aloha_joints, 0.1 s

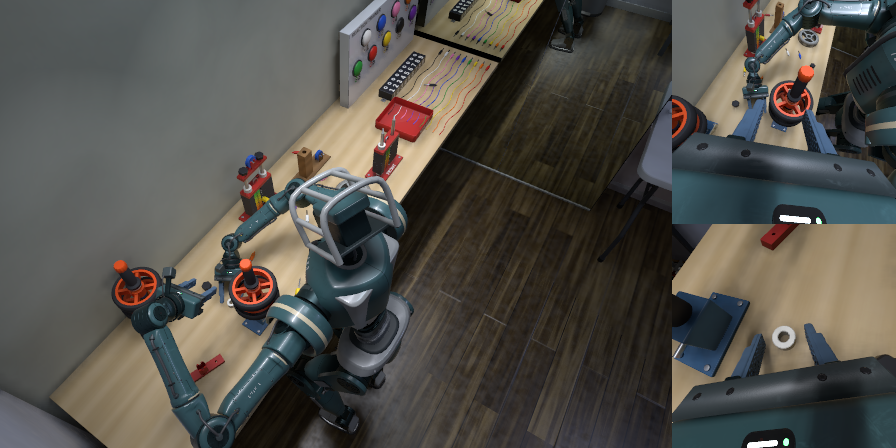R joints 79 -1 -115 59 -31 49 -92, 421 154 22, -37 64 -67, 87 50 0, 56. L joints 43 93 -8 114 146 -85 137, 316 277 419, 14 -76 -63, -98 -18 -1, 54. Torso joints 371. Base. Camera -317 572 1521, 33 -49 -81, -84 -54 -1
[0.757, 1.631, -0.136, 1.996, 2.556, -1.481, 2.395, 0.49, 1.377, -0.016, -2.009, 1.030, -0.542, 0.857, -1.598, 0.50, 0.371, 0.000, 0.000, 0.000]

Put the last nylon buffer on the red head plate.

[0.758, 1.632, -0.138, 1.996, 2.557, -1.480, 2.393, 0.49, 1.368, -0.020, -2.010, 1.021, -0.544, 0.855, -1.604, 0.51, 0.371, 0.000, 0.000, 0.000]
